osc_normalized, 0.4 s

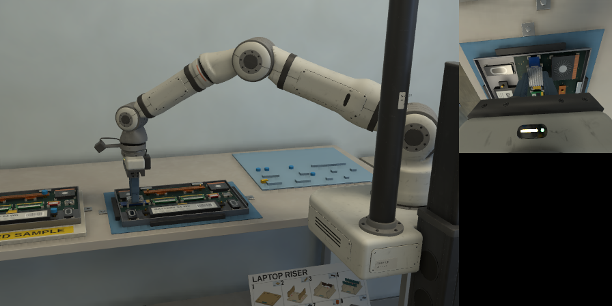R 449 593 860, 0 1 -100, 100 -1 0, 29. Base. Camera -994 756 1430, 91 -28 -30, -28 -96 1

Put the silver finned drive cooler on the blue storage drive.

[0.001, 0.001, -0.025, 0.000, 0.000, 0.000, 0.58, 0.000, 0.000, 0.000]
